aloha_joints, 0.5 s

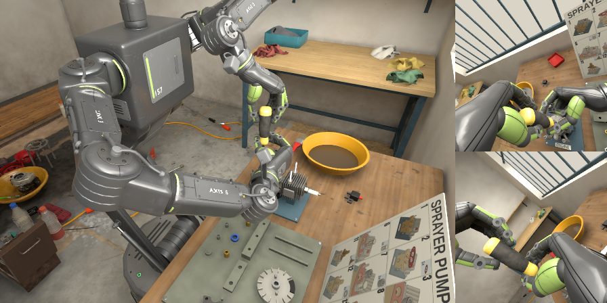R joints 85 41 -114 85 17 58 147, 421 -32 1045, -72 70 0, 70 72 -1, 15, tips 15 29 124, 23 59 126, 6 59 125, -10 41 57, -22 41 52. L joints 122 2 -101 102 88 -97 123, 422 -36 1112, 1 1 -100, -88 -48 -1, 27, tips 16 -24 125, 22 -64 126, 3 -67 126, -13 -57 122, -28 -60 109. Torso joints 446. Base. Camera 627 -635 1476, -37 71 -60, 89 45 -2
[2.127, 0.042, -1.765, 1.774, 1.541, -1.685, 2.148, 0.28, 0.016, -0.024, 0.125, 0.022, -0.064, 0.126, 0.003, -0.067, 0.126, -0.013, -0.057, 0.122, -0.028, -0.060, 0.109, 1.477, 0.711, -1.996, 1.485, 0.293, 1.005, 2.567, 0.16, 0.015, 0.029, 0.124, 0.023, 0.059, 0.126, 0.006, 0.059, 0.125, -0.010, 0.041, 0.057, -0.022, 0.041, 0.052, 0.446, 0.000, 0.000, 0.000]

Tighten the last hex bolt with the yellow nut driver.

[2.128, 0.042, -1.765, 1.774, 1.541, -1.685, 2.147, 0.52, 0.015, -0.014, 0.124, 0.022, -0.079, 0.125, 0.004, -0.080, 0.125, -0.013, -0.079, 0.122, -0.027, -0.081, 0.110, 1.479, 0.710, -1.995, 1.486, 0.293, 1.004, 2.569, 0.00, 0.018, 0.057, 0.114, 0.021, 0.042, 0.119, 0.005, 0.046, 0.118, -0.010, 0.043, 0.056, -0.021, 0.041, 0.051, 0.446, 0.000, 0.000, 0.000]
